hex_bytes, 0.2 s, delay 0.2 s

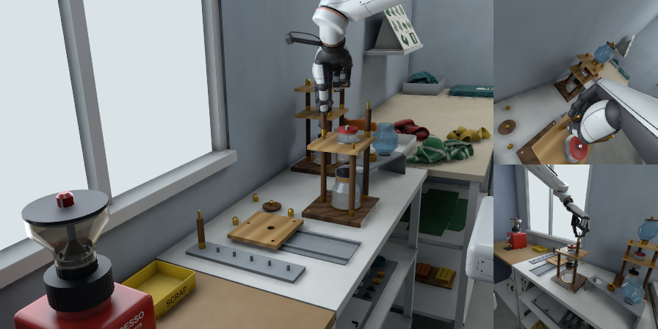R 214 274 1347, 0 100 0, 15 0 99, 7, tips 22 52 176, 33 82 178, 9 79 177, -15 61 79, -31 60 72. Base. Camera 593, -1 31 95, 100 5 0

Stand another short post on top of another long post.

7F77F8842800800800FFF800800800800800800800800800800800800800800800800800800
